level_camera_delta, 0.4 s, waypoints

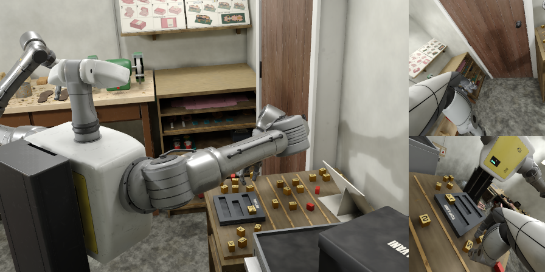R 120 761 1380, 0 100 0, -85 0 -52, 14, tips 15 29 134, 17 72 135, 7 47 79, -11 44 71. L -528 485 1617, 0 100 0, -64 0 -77, 104, tips 9 10 133, 25 -112 135, 6 -113 135, -11 -113 131. Camera 823, -2 39 92, 100 5 0

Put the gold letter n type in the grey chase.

R503525498500500500497t501503500i500496500m500500500r500500499 L501500500
